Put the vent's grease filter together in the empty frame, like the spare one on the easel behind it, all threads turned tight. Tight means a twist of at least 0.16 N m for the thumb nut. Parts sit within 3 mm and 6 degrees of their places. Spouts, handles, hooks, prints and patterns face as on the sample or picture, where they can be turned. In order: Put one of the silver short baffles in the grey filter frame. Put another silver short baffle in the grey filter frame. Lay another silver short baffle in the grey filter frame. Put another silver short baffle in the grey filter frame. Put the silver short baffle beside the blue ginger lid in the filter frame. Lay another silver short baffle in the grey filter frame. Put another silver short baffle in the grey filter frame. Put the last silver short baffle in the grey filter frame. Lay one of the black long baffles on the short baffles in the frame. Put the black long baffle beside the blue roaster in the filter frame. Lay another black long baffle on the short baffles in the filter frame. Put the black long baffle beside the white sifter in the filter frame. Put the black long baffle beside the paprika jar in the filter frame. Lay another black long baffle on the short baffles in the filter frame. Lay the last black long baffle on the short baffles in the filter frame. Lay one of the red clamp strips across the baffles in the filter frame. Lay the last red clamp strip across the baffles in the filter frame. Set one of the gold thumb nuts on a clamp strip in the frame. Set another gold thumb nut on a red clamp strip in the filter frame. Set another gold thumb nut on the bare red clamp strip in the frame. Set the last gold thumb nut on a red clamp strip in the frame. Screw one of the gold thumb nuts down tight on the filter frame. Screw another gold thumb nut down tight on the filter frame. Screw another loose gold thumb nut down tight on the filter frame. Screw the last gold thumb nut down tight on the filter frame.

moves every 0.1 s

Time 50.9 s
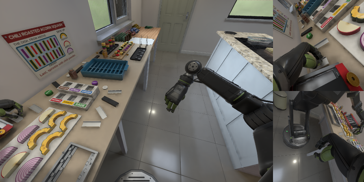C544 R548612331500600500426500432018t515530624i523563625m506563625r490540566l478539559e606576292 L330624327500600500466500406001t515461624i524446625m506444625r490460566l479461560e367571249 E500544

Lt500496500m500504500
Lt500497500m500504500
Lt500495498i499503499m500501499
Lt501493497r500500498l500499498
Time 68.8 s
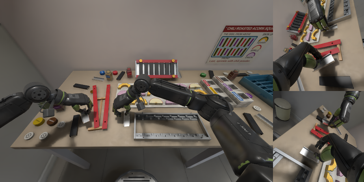C544 R479619326500600500400500492018t515530624i523563625m506563625r490540566l478539559e573583307 L432614326500600500417500444000t514460624i523448625m506447625r490457556l478459551e369575252 E500544

R502505499
R502504498500500501500
R502504498
R502504499
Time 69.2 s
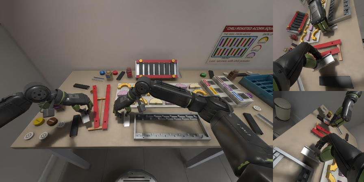C544 R480621326499600500400500492018t515530624i523563625m506563625r490540566l478539559e574584307 L432614326500600500417500444000t514460624i523448625m506447625r490457556l478459551e369575252 E500544

R502505499
R501505499
R501505499
R501504499
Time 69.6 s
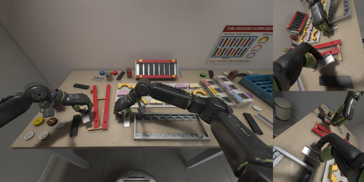C544 R480624326499600500400499492018t515530624i523563625m506563625r490540566l478539559e574586306 L432614326500600500417500444000t514460624i523448625m506447625r490457556l478459551e369575252 E500544

R501504499
R501505499
R501505499
R501505499
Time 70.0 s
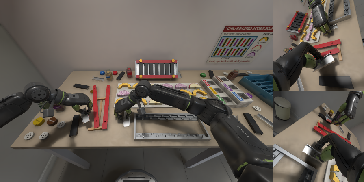C544 R480627326499600500400500492018t515530624i523563625m506563625r490540566l478539559e574587305 L432614326500600500417500444000t514460624i523448625m506447625r490457556l478459551e369575252 E500544

R501504499
R501499499
hold
hold
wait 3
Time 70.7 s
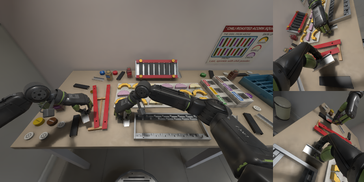C544 R480627326500600500400500492018t515530624i523563625m506563625r490540566l478539559e574587305 L432614326500600500417500444000t514460624i523448625m506447625r490457556l478459551e369575252 E500544

R501497498t500501500i500499500m500498500
R501495498499500500500t500504500i500496500m500496500
Rm500496500
Rt500504500i500496500m500496500
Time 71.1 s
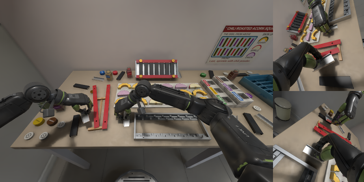C544 R480626326500600499400500492011t515534624i523559625m506559625r490540566l478539559e574587306 L432614326500600500417500444000t514460624i523448625m506447625r490457556l478459551e369575252 E500544

Rt500504500i500496500m500496500
R501499500i500496500m500496500
Rt500504500i500496500m500496500
Rt500504500i500496500m500496500
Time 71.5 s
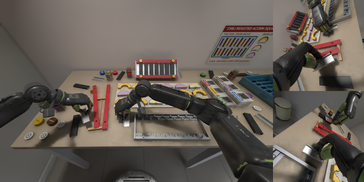C544 R480626326500600499400500492002t515538624i523555625m506554625r490540566l478539559e574587306 L432614326500600500417500444000t514460624i523448625m506447625r490457556l478459551e369575252 E500544

Rt500504500i500496500m500495500
Rt500500499i500498500m501500500 Lt501489496i500506497m500507496
Rt501505498i499498499m500498499
Rt501511496i499496498m499496497r500500497l501500497
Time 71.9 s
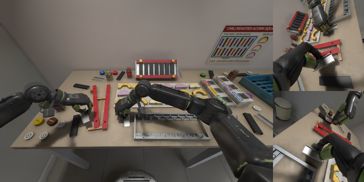C544 R480626326500600499400500492000t515539624i523553625m506553625r490540566l478539559e574587306 L432614326500600500417500444000t514460624i524448625m507448625r490457556l478459551e369575252 E500544

Rt501514495i499495497m499494496
Rr500500497
R501497499r500500497l501501498 L503498499
R503485499l501501498 L513493497500503500500
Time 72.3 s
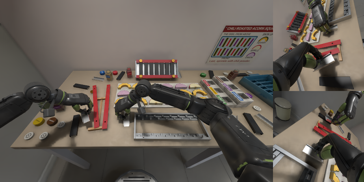C544 R480625326500600499400500492000t515540623i524553625m506553624r490540561l479540556e574587306 L433614325500600500417500444000t514460624i524448625m507448625r490457556l478459551e369575253 E500544

R508472498i498494498r500500497l500500498 L527489495500506500500
R527465496500501500500r500500497l500500498 L544488493500510500500t500488496i498505499
R546466494500502500500 L559490490500513500500
R559478493r500501498l500501498 L566493489500515500500
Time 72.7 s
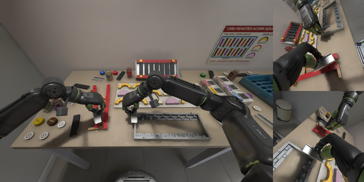C544 R494611324499600500400499494000t515540623i523553625m506553624r490540558l479540553e584581304 L454610322500600500409501459000t514460624i524448625m507448624r490457556l478459551e375583265 E500544

R565491492500501500500 L566496489500515500500
R568498491e554494465 L566498488500515500500
R567499490500501500500m500495498r499501499l500501499e550491461 L565500488500515500500
R566499490499502499500 L563502489500515500500
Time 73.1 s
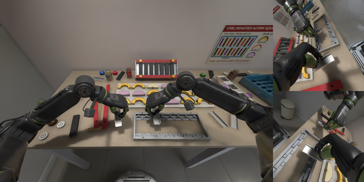C544 R523610321499600501400499495000t515540623i523553625m506553625r490542557l478541552e607578289 L482610318500600500402500481000t514460624i524448626m507448624r490457556l478459551e392591285 E500544

R566499491499502499500 L561505489500515500500
R566500491m499494497r500501499 L552508490500512499500
R566500491500501500500 L540510492501509499500
R564500491500502500500 L523511495501506499500
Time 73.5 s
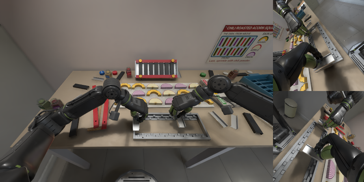C544 R552611317499600501400499498000t515540623i523553625m506553625r490542556l478542551e623573268 L502614315500600500400500498000t514460624i524448626m507448624r490457556l478459551e411596296 E500544

R561501491 L510511497
R551505493500501499500 L502507498
R541510495 L499503500500500500500
R525513496 L498500500
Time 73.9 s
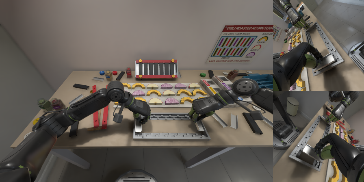C544 R573614315500600501400500499000t515540623i523553625m506553625r490543556l478542551e629566253 L504617315500600500400500499000t514460624i524448626m507448624r490457556l478459551e413597296 E500544

R510512498
R502508499
hold
hold
hold
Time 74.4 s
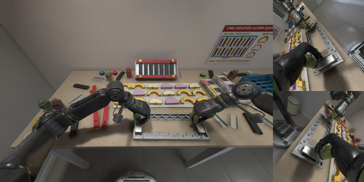C544 R575617315500600501400500499000t515540623i523553625m506553625r490543556l478542551e630566251 L504617314500600500400500499000t514460624i524448626m507448624r490457556l478459551e413597296 E500544

R499499499500501500500
hold
L498500499
hold
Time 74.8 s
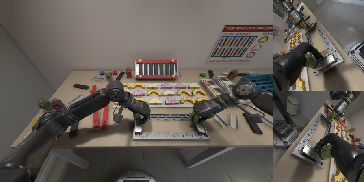C544 R575618315500600500400500500000t515540623i523553625m506553625r490543556l478542551e630566251 L503617314500600500400500499000t514460624i524448626m507448624r490457556l478459551e413597296 E500544

L498499499
hold
hold
R500499498497499498500 L500501499496500497500
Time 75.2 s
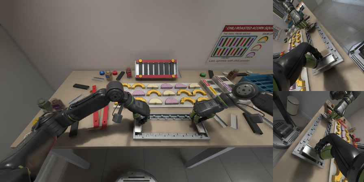C544 R575618315500600500400500500000t515540623i523553625m506553625r490543556l478542551e630566251 L503617314500600499400500500000t514460624i524448626m507448624r490457556l478459551e413597296 E500544

R501500498495498496500 L501504499492500495500t501488496i499506497m499506497
R501500498494498495500 L500508499
R501500498494498495500 L499510499
R500504498 L499511498
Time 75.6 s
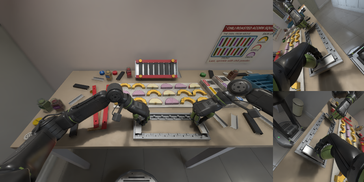C544 R576618314507599491400507497000t515540623i523553625m506553625r490543556l478542551e628568255 L504621314504600493400504499000t515460624i524448625m507448625r490457556l478459551e412600294 E500544

R499509498 L499510499
R499510498 L499506500500500500500
R499509499e499500503 L499502501
R499506501 L499502500503500500500
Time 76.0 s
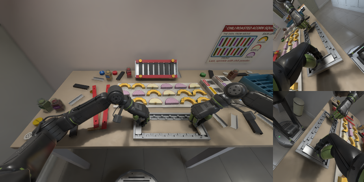C544 R576623314507599491400507497000t515540623i523553625m506553625r490543556l478542551e628569256 L504624315504600493400504499000t515460624i524448625m507448625r490457556l478459551e412601293 E500544

R499502502 L499503498507500500500
R499502500503500500500 L499503496506500500500
R499503497506500500500 L499502497
R499503496506500500500 L499500498501500500500
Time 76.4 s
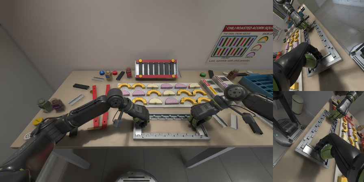C544 R576625314507600497400507497000t515540623i523553625m506553625r490543556l478542551e629568254 L504625314504600500400504500000t515460624i524448625m507448625r490457556l478459551e411602292 E500544

L499499499
R499500499501500500500
Rt500511496i499494498
hold
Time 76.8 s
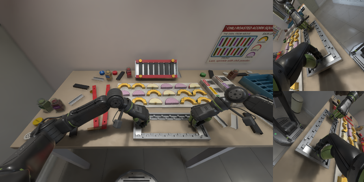C544 R576625314507600498400507497000t515540623i523553625m506553625r490543556l478542551e629568253 L504625314504600500400504500000t515460624i524448625m507448625r490457556l478459551e411602292 E500544

hold
hold
hold
R498498498
hold
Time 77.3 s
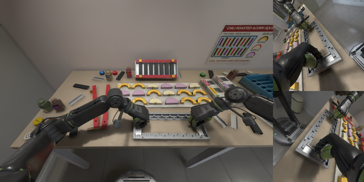C544 R576625314507600498400507497000t515540623i523553625m506552625r490543556l478542551e629568253 L504625314504600500400504500000t515460624i524448625m507448625r490457556l478459551e411602292 E500544

hold
hold
Rt500506498i500497499m500497499 Lt501494498i499503499m499503499
R498498499t500499500i500499500m500499500 L499498499t499500500i500501500m500501500
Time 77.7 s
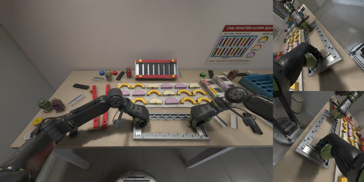C544 R576625314507600498400507497000t515540624i524553625m506553625r490543556l478542551e629568253 L504625314504600500400504500000t515460624i524447625m507447625r490457556l478459551e411602292 E500544

R498497499t500498500i500502500m500502500 L499497499t500502500i500498500m500498500
R499494499t500496500i500504500m500504500 L499495499t500504500i500496500m501496500
R500485500t500495500i500508500m500508500r500499502l500499501 L499484499t500506500i501492500m500492500r500501502l500501501
R503476500500501500500t500494500i500507500m500507500r500499504l500500503 L496472501500498500500t500504500i500496500m500495500l501502503
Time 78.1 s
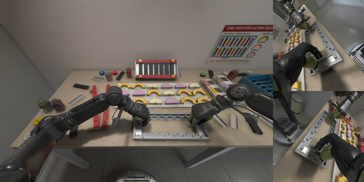C544 R576621314507600498400507497009t515534624i523559625m506559625r490542557l478541552e629567253 L504620314504600500400504499009t515466624i525441625m507441625r490458557l478459551e411601293 E500544

R521472503500507500500t500484500i500517500m500517500l500499504 L481470507500487500500t500513500i499486500m499486500r500502506l501501505
R540474506501513501500t500485500i500515500m500515500r500499506l501497504 L464476514500475500500t500515500i499484500m500484500r500501504l500501503
R552481507501516501500l501498504 L455483517500470501500m500487500r500503504l500500502
R556489507500517501500r500499505l501499504 L454490518500469501500r500502503l500500502
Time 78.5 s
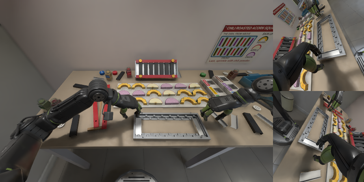C544 R594611317505600498402505517040t515519624i523574625m506574625r490540564l479539557e631561246 L488611321503600502407504463040t514480624i524426625m507425625r490460562l478461556e401596290 E500544

R559495509501518502500r500500502l500500502 L454494519500469501500r500501503
R560499509501519502500r500500501l500500501 L454497519499469501500
R558502508501518501500r500500501l500500501 L454498518499468501500t501501500l500500502
R553505507501516500500 L454500518500469501500r500499501
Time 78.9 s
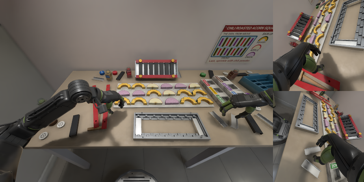C544 R620611321501600499410501543042t515518624i523575625m506575625r490540566l479539559e632559242 L468610329502600502435503424042t515482624i524425625m507424625r490461565l478461558e389592281 E500544

R544507506501514500500 L455500518500469501500r500499501
R533509504501511500500 L455500518500469501500r500499501l501500501
R519510502501506499500 L454499518500469501500
R507510501501502499500 L454499518499469501500
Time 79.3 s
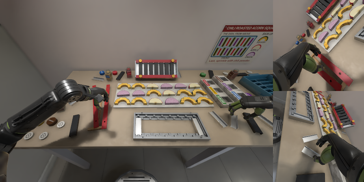C544 R633616323500600500417500555042t515518624i523575625m506575625r490540566l478539560e631560243 L448610338500600502477502403042t515482624i524425625m507424625r490460566l479461559e382590274 E500544

R501506500 L454500518499469501500
L455500518500469501500
R499499499 L455500518500468501500e497495500
L455499518500468500500
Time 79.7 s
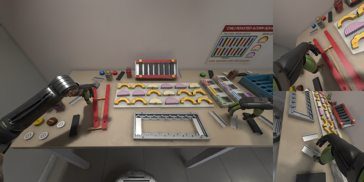C544 R633617323500600500417500555042t515518624i523575625m506575625r490540566l478539560e632561243 L428610346500600501526501403042t515482624i524425625m507424625r490460566l479461559e380588273 E500544

L455500518500469500500
L455502518499470501500
L455503518499470501500
L457504517500470501500
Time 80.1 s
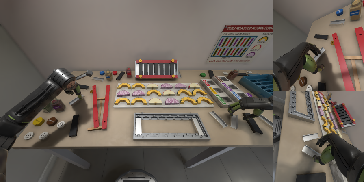C544 R633617323500600500417500555042t515518624i523575625m506575625r490540566l479539560e632561243 L409612354500600500567500426042t515482624i524425625m507424625r490460566l479461559e382588275 E500544

L463506514500474501500
L470508511500480501500
L481510507501487500500
L490511503501494500500
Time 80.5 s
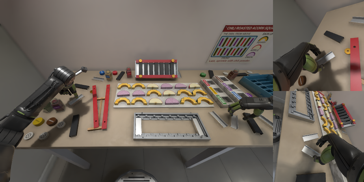C544 R633617323500600500417500555042t515518624i523575625m506575625r490540566l479539560e632560243 L398616359500600500584500446042t515482624i524425625m507424625r490460566l479461559e385589279 E500544

L496507500500498500500
L499503499
hold
hold
hold
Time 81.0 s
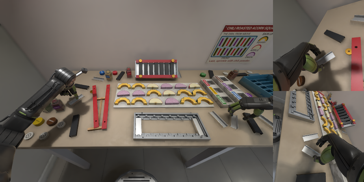C544 R633617323500600500417500555042t515518624i523575625m506575625r490540566l479539560e632560243 L397617359500600500585500447042t515482624i524425625m507424625r490460566l479461559e386590279 E500544

R502505498 L499505502500499500500
R504511497 L498511505500498501500
R503514498 L499514504
R501513499500501501500t500504500i500496500m500496500 L499514502501499500500t500495500i500505500m499505500
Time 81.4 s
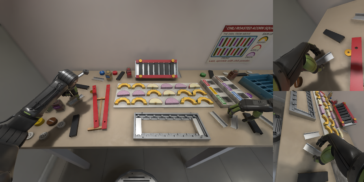C544 R635622323500600500417500555042t515518624i523575625m506575625r490540566l479539560e631561244 L397621361499600500586501449042t515482624i524425625m507424625r490460566l479461559e387591280 E500544

R499511498 L499512500
R499508498t500504500i500496500m500496500 L499509499t500495500i500505500m500505500
R499505499t500503500i500496500m500496500 L499505498500500500500t500496500i500505500m500504500
Rt500503500i500496500m500496500 L499502499t500496500i500505500m500504500
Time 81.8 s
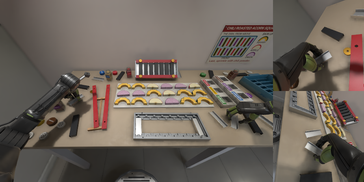C544 R635626323499600500417500556032t515523624i523570625m506570625r490540566l479539560e631563244 L397626361499600500586501449030t515476624i524431625m506431625r490460566l479461559e388593279 E500544

Rt500503500i500496500m500496500 Lt500501500i500502500m500504500
Rt500498500i500496500m500501500 Lt500498500m500501500
Rt501504500i500499500m500499500r500500499l500500499 Lt501491498i499503499m500502499r500500499l500500499
Rt501510498i500497499m500497499r500500497l501501498 Lt501485496i499505498m500504498r500500497l500500497
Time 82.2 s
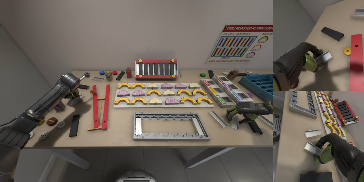C544 R635626323499600500417500556030t515522624i524567625m506568625r490540566l478539560e631563245 L397626361499600500586501449029t515476624i524433625m506432625r490460566l479461559e388593279 E500544

R498496499t502515497i499495498m500494498l501500497 L499497499t501485496i499506498m500505498
R495486498500499500500t501513497r500500497l501501497 L500485499500501500500i499508498m500506498r500500497l501500497e497492503
R489475498500497499500t501513497i499493498m500493498r500500497 L505472497500504500500m500507498r500500497
R470471495500492499500r500500497l500500498 L520468490500514499500t501487497r500500497l501499498
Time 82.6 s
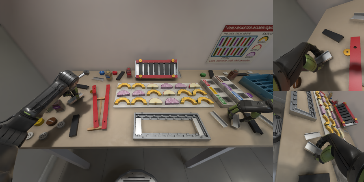C544 R633621322500600500416500554027t515525624i523567625m506567625r490540562l479540556e631561243 L398620361499600500585501447027t515474624i524432625m507432625r490460562l479460555e386590279 E500544

R450473493500487500500r500500497l500500498 L535471484500524499500r500500497l500500498
R438480491500485501500r500500497l500500498 L543482480500529500500
R435488491500484501500 L547494479500531499500r500499497l500500498
R434494492500483500500r500501498l500501498 L548499479499532499500
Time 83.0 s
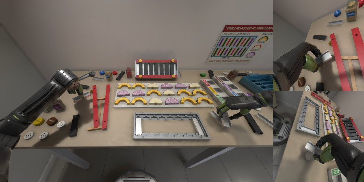C544 R608612319500600500406500535027t515525624i523567625m507567625r490540559l479540554e632558240 L416612353499600501556501417027t515475624i523433625m507432625r490460559l479460553e384589276 E500544

R434499492500483500500 L549499480500533499500e497500495
R435502492500484501500 L549500480500533499500r499499499l500499499e498499497
R439503492500485501500r499501499l500501499e497512522 L547499479500532499500
R447506492501487501500 L548499479500532499500
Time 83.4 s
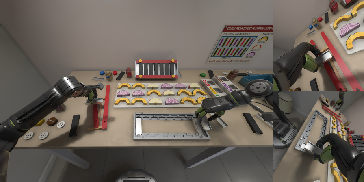C544 R580614316501600500401501511027t515525624i523567625m507567625r490541557l478541552e631563248 L438612344499600500510501400027t515475624i523433625m507432625r490458557l478459552e383590275 E500544

R458508493501489501500 L549499479500532499500r500499499l500499499
R475512495500493501500r500501499 L549498480500532499500
R490512498 L548498480499531499500
R497508499 L549499479499532499500
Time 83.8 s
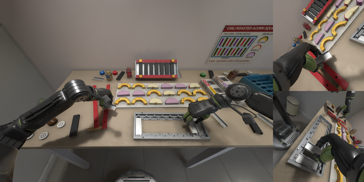C544 R568619314500600500400500500027t515525624i523567625m507567625r490542556l478542551e630567253 L460612336499600500462500408027t515475624i523433625m507432625r490458556l478458551e388592279 E500544

R499502499500500500500 L548499479500532499500
L547498480500532499500
L548499479500532499500
L548499479500531499500
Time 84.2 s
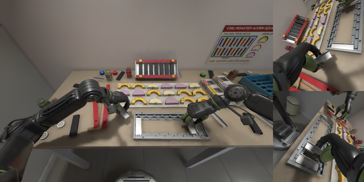C544 R568620314500600500400500500027t515525624i523567625m507567625r490542556l478542551e629567254 L481612327499600500422499437027t515475624i523433625m507432625r490458556l478458551e397594287 E500544

L547499479500531499500
L547499479500532499500
L545500480500530499500
L540505483500526499500
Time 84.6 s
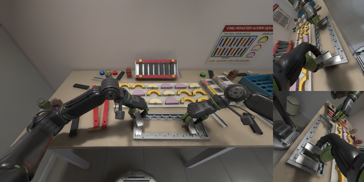C544 R568619314500600500400500500027t515525624i523567625m507567625r490542556l478542551e629567253 L502612318499600500402499480027t515475624i523433625m507432625r490458556l478458551e412595297 E500544

L530511486500521499500
L517514491500512499500
L505514496500505499500
L500509498
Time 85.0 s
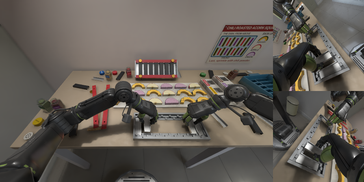C544 R567620314500600500400500500027t515525624i523567625m507567625r490542556l478542551e629567253 L511618314500600500400500501027t515475624i523433625m507432625r490458556l478458551e419598298 E500544

L499503499
R500499499 L499500499500499500500
hold
hold
